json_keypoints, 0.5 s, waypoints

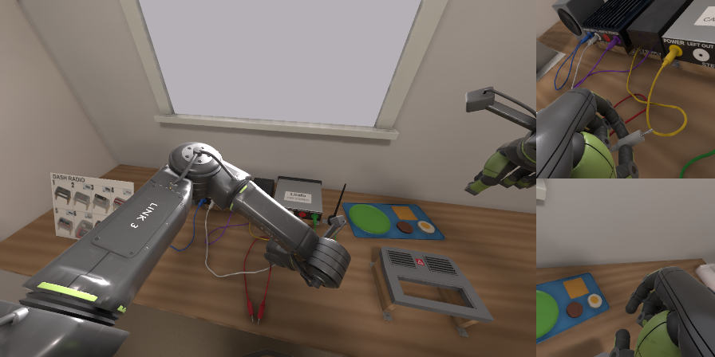R 462 -343 1033, 17 4 -99, 71 -70 9, 10, tips 17 29 107, 17 65 108, 6 43 74, -10 40 66, -22 39 59. L 380 20 780, 19 -5 -98, -48 -88 -4, 0, tips 17 -36 106, 19 -57 108, 6 -44 63, -10 -42 56, -22 -42 51. Base. Head 11 38. Camera 106 15 1272, 77 15 -61, 19 -98 0
{"right": {"points": [442.2, -347.5, 1151.7, 451.6, -332.7, 1032.0, 472.8, -353.5, 1034.8], "thumb": [17.2, 29.3, 106.6], "index": [17.5, 64.9, 107.9], "middle": [6.4, 43.3, 73.7], "ring": [-10.1, 40.1, 65.9], "little": [-21.7, 38.9, 59.2]}, "left": {"points": [357.3, 26.1, 898.1, 375.2, 10.8, 780.0, 384.8, 28.4, 780.9], "thumb": [16.9, -36.2, 105.6], "index": [19.0, -56.8, 108.2], "middle": [6.2, -44.5, 62.9], "ring": [-10.3, -41.9, 56.3], "little": [-21.8, -41.7, 51.2]}, "base": [0.0, 0.0, 0.000], "head": [0.196, 0.661]}

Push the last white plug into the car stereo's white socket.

{"right": {"points": [442.3, -347.3, 1151.6, 451.8, -332.5, 1031.9, 473.0, -353.2, 1034.8], "thumb": [17.2, 29.2, 106.6], "index": [17.4, 64.3, 108.3], "middle": [6.3, 43.4, 73.3], "ring": [-10.1, 40.1, 65.8], "little": [-21.2, 39.2, 59.4]}, "left": {"points": [407.3, 3.6, 886.2, 434.6, -1.5, 769.0, 437.3, 18.9, 770.5], "thumb": [21.0, -58.2, 91.5], "index": [23.1, -34.8, 91.8], "middle": [6.3, -44.6, 62.9], "ring": [-10.0, -41.8, 56.3], "little": [-21.2, -41.3, 51.4]}, "base": [0.2, -0.1, 0.000]}
